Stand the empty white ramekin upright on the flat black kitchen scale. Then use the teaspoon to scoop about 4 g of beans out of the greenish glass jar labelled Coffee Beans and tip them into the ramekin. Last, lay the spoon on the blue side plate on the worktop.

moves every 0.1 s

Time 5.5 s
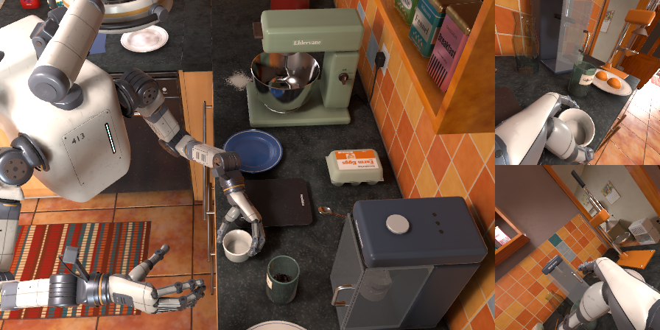C548 R468708370575511565566487426096t515488623i521606624m504606625r487607622l472604602e359741374 L494768421469564430409500541075t515498624i521409625m504407625r488407622l472403606e444764512

Lt500494500i500498500m500505500r500505500l501515504
Lt500494500m500505500r500505500l501513503
Lt500497500i500502500m500501500r500505500l500502500
Lt500491500i500507500m500502500r500501500
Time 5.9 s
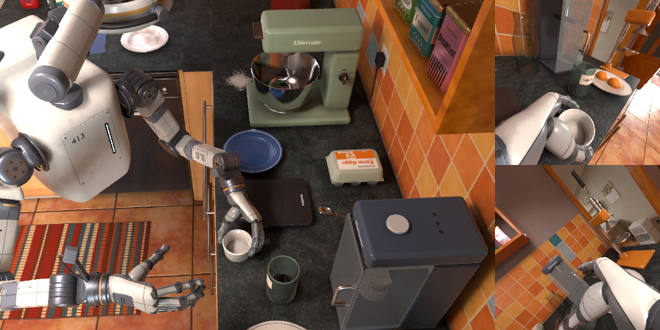C548 R468708370575511565566487426096t515488623i521606624m504606625r487607622l472604602e359741374 L494768421469564430409500541071t516496624i521409625m504409625r487411621l473415609e444764512

Lt500484500i500510500m500504500r500502500
Lt500481500i500509501m500505500
Lt500481499i500510500m500507499r500503500l500502500
hold
Lm500508499
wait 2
L500496500
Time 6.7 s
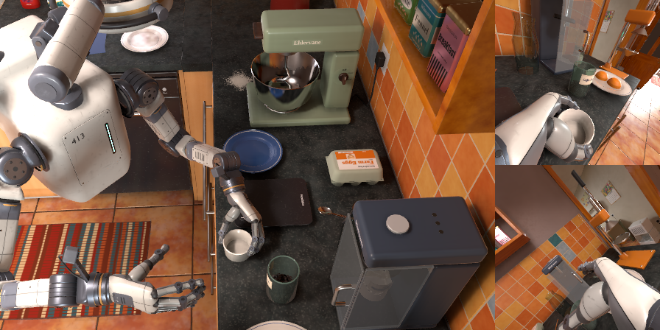C548 R468708370575511565566487426096t515488623i521606624m504606625r487607622l472604602e359741374 L494768421469564430409500541067t515493624i521411625m504410625r487410621l472415609e444764512

L500492500
L500484500
L501478501
L504476505500499500500
